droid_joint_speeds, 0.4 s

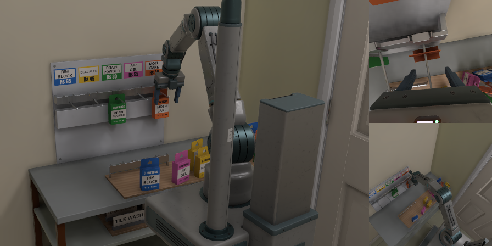R joints 16 32 0 88 2 44 -7, 651 -164 241, 26 -4 -97, -18 -98 0, 75. Torso joints 533. Base. Camera -882 835 818, 76 -54 -34, -57 -82 3

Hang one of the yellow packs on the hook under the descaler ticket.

[-0.60, -0.24, -0.70, 0.53, -0.16, -0.12, 1.74, 0.32, 0.000, 0.000, 0.000, 0.000]
